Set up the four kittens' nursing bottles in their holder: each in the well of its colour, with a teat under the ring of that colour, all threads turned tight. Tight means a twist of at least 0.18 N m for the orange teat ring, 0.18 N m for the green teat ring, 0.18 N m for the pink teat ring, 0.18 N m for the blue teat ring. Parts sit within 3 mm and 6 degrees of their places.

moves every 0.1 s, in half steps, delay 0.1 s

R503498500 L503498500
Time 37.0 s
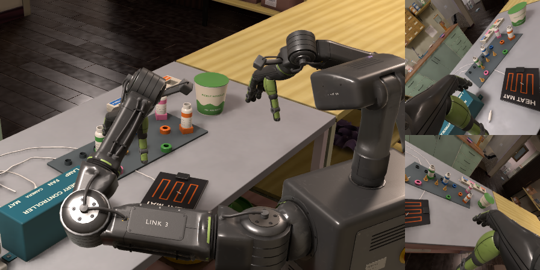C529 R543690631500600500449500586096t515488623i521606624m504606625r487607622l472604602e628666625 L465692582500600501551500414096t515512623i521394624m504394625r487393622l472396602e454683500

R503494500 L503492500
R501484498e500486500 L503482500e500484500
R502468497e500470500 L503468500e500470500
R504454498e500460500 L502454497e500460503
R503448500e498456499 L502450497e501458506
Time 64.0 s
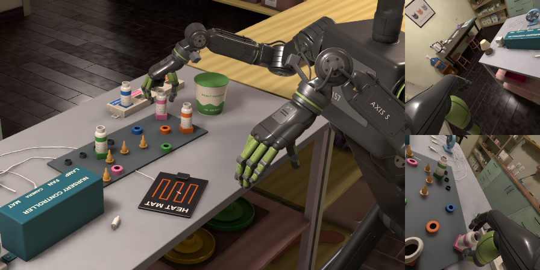C529 R476727715500600500401500485045t515517624i523577625m507576625r490540566l479539559e570700737 L535662513499600500590500543096t515512623i521394624m504394625r487393622l472396602e616653494

R502498499500506500500
Ri500496500m500495500
Rt500504500i500496500m500495500
Rm500495500
Rt500503500i500497500m500495500
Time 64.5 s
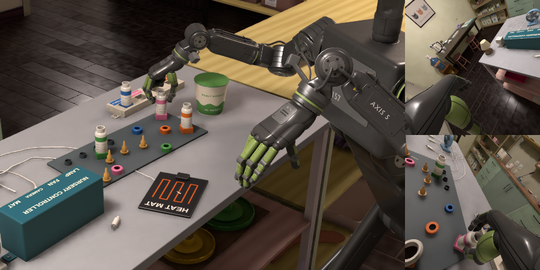C529 R476727715500600500401500488031t515523624i523570625m507568625r490540566l479539559e569700737 L535662513499600500590500543096t515512623i521394624m504394625r487393622l472396602e616653494

Rt500504500i500497500m500495500
Rt500499500i500497500m499500500
Ri500497501
Ri500497501m500501500
Ri500496500
R503496501i500494500
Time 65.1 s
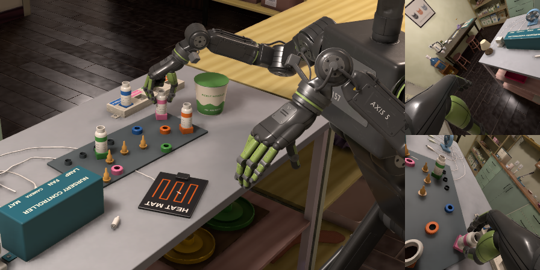C529 R476727715500600500401500488029t515522624i523565626m506568626r490540566l479539559e569700737 L535662513499600500590500543096t515512623i521394624m504394625r487393622l472396602e616653494

R503488501500498500500i500494500
R500478504t501504499i500498499m500498499
R491470515500510500500t501510498i500498498m500496498r500500498l500500498
R483466527500526500500t501511498m500496498r500500497l501500497
R479470536500534500500t501509499i499496499m500497499
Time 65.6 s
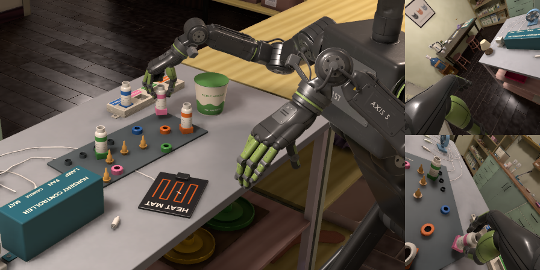C529 R474722719500600500400500496026t515524624i524564625m507566625r490540564l479539558e567698738 L535662514499600500590500543096t515512623i521394624m504394625r487393622l472396602e616653494

R475476542500534500500t501509499i499494499m500496499r500500497l501501497
R472480545500534500500t501510498i499493498m499495498r500500497
R470482546500534500500t501511498l500500498
R472486545500534500500t501512497i499493498m500494498r500500497l500500498e475474507
R473488547501534502500m500494499l500500498
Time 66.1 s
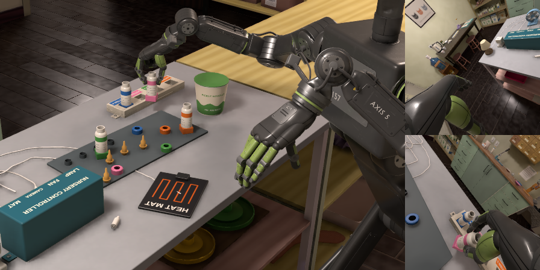C529 R465717732501600499405501531025t515524624i524563625m506565624r490540559l479540554e559692739 L535662514499600500590500543096t515512623i521394624m504394625r487393622l472396602e616654494

R473490547501534502500
R472494545500536500500r500501498l500501498
R475506537502536499500
R482512528503532501500t501513497i499493498
R492514517501526502500t501514497i498492498m500494498r499501499l500501499
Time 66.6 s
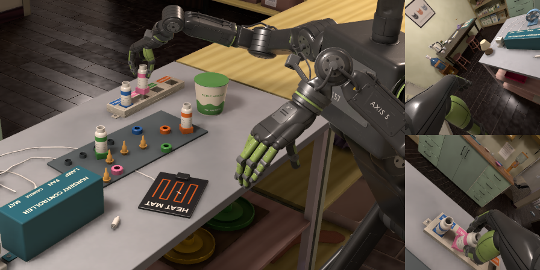C529 R458719742500600500419500559025t515524624i524563625m506565625r490541557l478541552e552686739 L534662514499600500590500543096t515512623i521394624m504394625r487393622l472396602e616654494

R501512506500518500500
Rr499501499
R502500499501502502500
hold
Rr500502499
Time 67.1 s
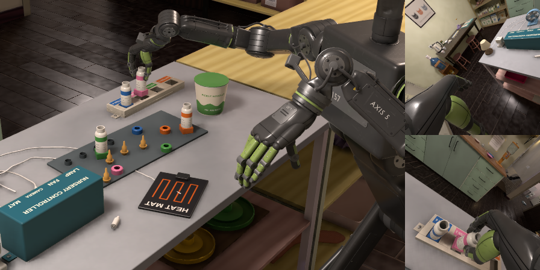C529 R458721743500600500423500564025t515524624i523563626m506565625r490542556l478542551e551687738 L535662514499600500590500543096t515512623i521394624m504394625r487393622l472396602e616654494

R504496498502500499500
R505500498505504498500
R505504496509508496500
R505506496
R504506498
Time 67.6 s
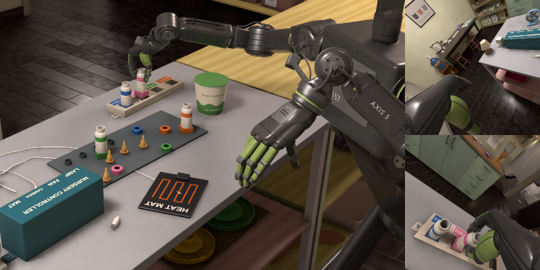C529 R458722742502600505425499567025t515524624i523563626m506565625r490543556l478542551e550686738 L535662513499600500590500543096t515512623i521394624m504394625r487393622l472396602e616654494

R503508501
R503508501
R504508498
R504508498
R504508498
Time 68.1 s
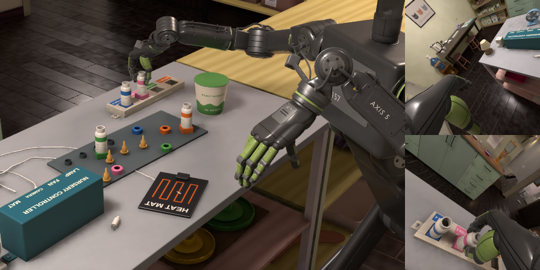C529 R458725743502600504425499566025t515524624i523563626m506565625r490543556l478542551e551687738 L535662514499600500590500543096t515512623i521394624m504394625r487393622l472396602e616654494

R502508499
R502508499
R502508499
R504508498e501496502
R504510498t501515496m500493497e501496502
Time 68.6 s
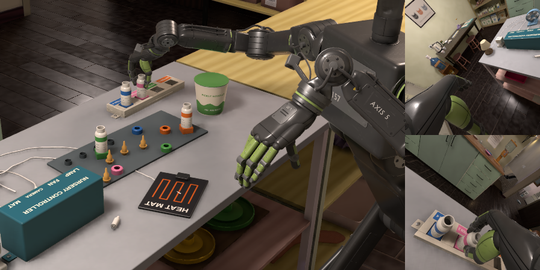C529 R458727743502600505425498567024t515524624i523563625m506565625r490543556l478542551e551687738 L535662513499600500590500543096t515512623i521394624m504394625r487393622l472396602e616654494

R502498499t502517496i499491497m500492497e499504498
R503496501
hold
hold
R504498498
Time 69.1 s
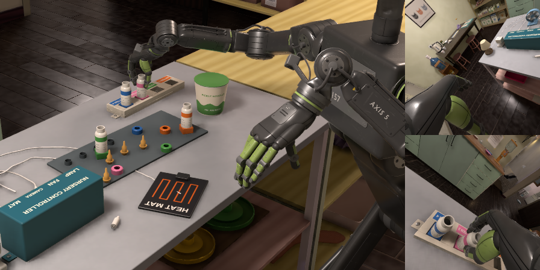C529 R458727743502600504425499566024t515524624i524562625m507565625r490543556l478542551e551688738 L534662514500600500590500543096t515512623i521394624m504394625r487393622l472396602e616654494

hold
Rt501512497i499494498m500495498
R504496498t500504500i500498500m500498500
Rt500499500i500501500m500501500
R502494499t500497500i500503500m500503500
R502490499t500495500i500507500m500506500
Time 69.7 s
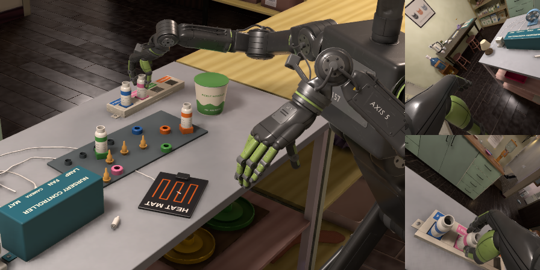C529 R458727743502600504425499567028t514522624i524564626m507567625r490543556l478542551e551688738 L535662514499600500590500543096t515512623i521394624m504394625r487393622l472396602e616654494

R503476501495500502500t500490500i500515500m500512500r500499502l500499501
R503460501491496504500t501495500i500511500m500509500r500498506l501498505
R507440497493482503500r500498504l500498504
R513428485498468501500t500501500r500498507l501498504
R531442462500464500500t500501500l501498503
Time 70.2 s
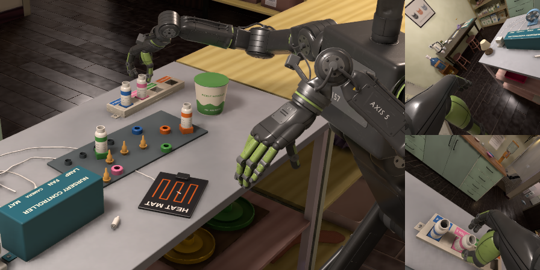C529 R458717742500600500420500560046t515516624i524577626m507577625r490541560l478540555e552686739 L535662514499600500590500543096t515512623i521394624m504394625r487393622l472396602e616654494

R549466439501464502500r500499505l501499503
R560488428500462500500r500500502
R561498425500462500500e540534497
R561504425500462500500r500500501l500501501
R561504425499462498500
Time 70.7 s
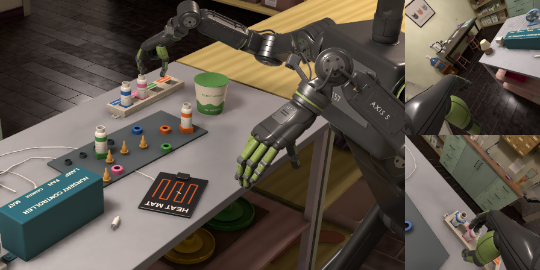C529 R472711725499600500404499528046t515516624i524577625m507577625r490540565l479538558e563695739 L535662513499600500590500543096t515512623i521394624m504394625r487393622l472396602e616654494

R561504425499464498500
R562504422500464500500l500500501
R562504422500462500500
R560504428499462498500
R553506437499462498500
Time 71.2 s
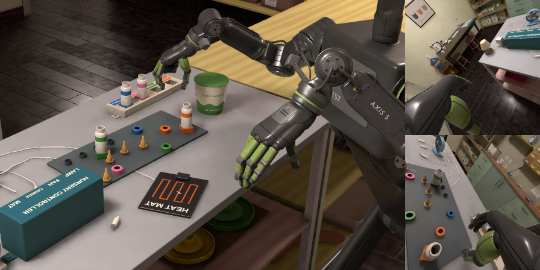C529 R488712705499600501400499493046t515516624i524577625m507577625r490540566l478539560e571702737 L535662513500600500590500543096t515512623i521394624m504394625r487393622l472396602e616654494

R543508448497466499500e522506499
R529510466497474499500
R516512482500482500500
R508508492500490500500
hold
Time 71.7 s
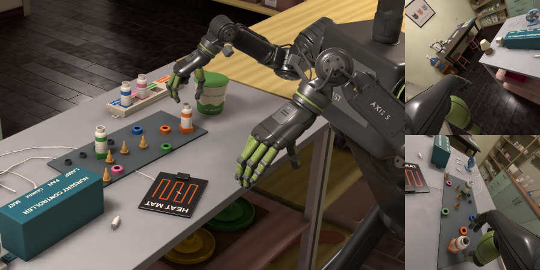C529 R496715695500600500405500468046t515516624i524577625m507577625r490540566l478539560e575703736 L535662513499600500590500543096t515512623i521394624m504394625r487393622l472396602e616654494

hold
R500498500
hold
R503502501t500501500i500499500
R503514501t500506500i500497500m499498500r500500499l501500499
R503526501t500501500i500499500m499500500r500501500l501500500
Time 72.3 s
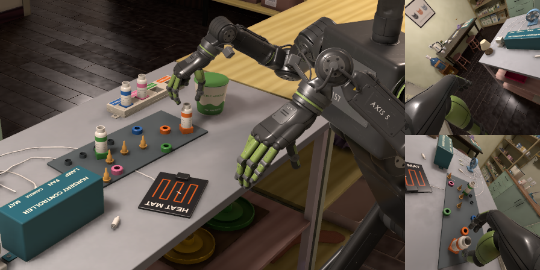C529 R496717695500600500405500468044t515518624i524576626m507577625r490540566l478539559e576704736 L535662513499600500590500543096t515512623i521394624m504394625r487393622l472396602e616654494

R501540502t500508499i499496499m500496499r500500499l500500499
R501546502t500499500i500501500m500499500r500500501l500500501
R503536501i500501500r500500501
R503520501r500500501
Rt500498500r500500499
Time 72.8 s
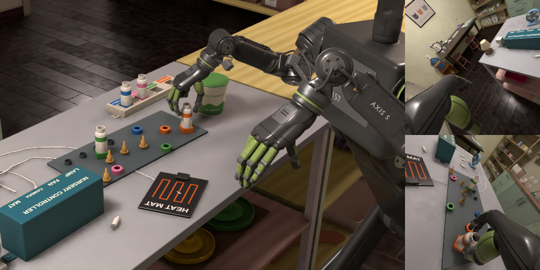C529 R496726695500600500405500468040t515520624i524575625m506575625r490540567l479539560e581707734 L535662513499600500590500543096t515512623i521394624m504394625r487393622l472396602e616654494

Rr500500499
R502498499
hold
Rt500505500i500495500m500496500
R500498500500504500500
R500498500500506500500i500495500m500496500
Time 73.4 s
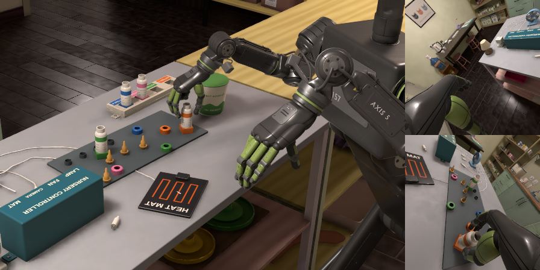C529 R496727695500600500405500469035t515522624i524572625m506572625r490540566l479539560e581707734 L535662513499600500590500543096t515512623i521394624m504394625r487393622l472396602e616654494

Rt500504500i500495500m500496500
Rt500504500i500495500m500496500
R503498501i500495500m500496500
Rt500501500i500495500m500496500
Rt500503500i500498500m500499500l500500499
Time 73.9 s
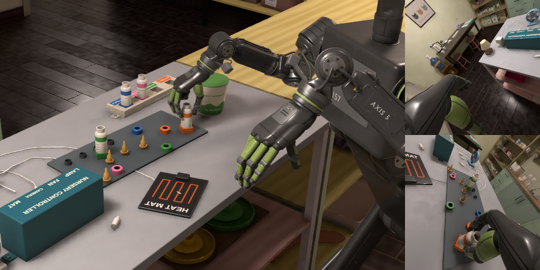C529 R496727695500600500404500471027t515524625i524566626m506567625r490540566l479539560e581707734 L535662513499600500590500543096t515512623i521394624m504394625r487393622l472396602e616654494

Rt501511498i499496499m500497499r500500498l500501498
Rt502518495i499494498m500495498r500500497l501500497
Rt502518495i499493497m500493497r500500497l501501497
Rt501518495i499490497m500491497r500500497
R501494502t501516496m500490497r500500497l501500498
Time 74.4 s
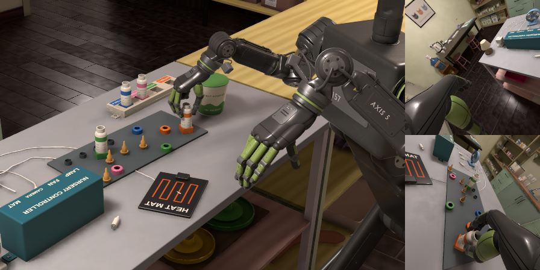C529 R496727695500600500404500471024t515527624i524566625m506568625r490540562l479540556e581707734 L535662513499600500590500543096t515512623i521394624m504394625r487393622l472396602e616654494

R499482507500498500500r500500497l500500498
R492468517t501517495r500500497l500500498
R480466539500510500500
R468470562500526500500r500501497l500501498
R461478576500532500500
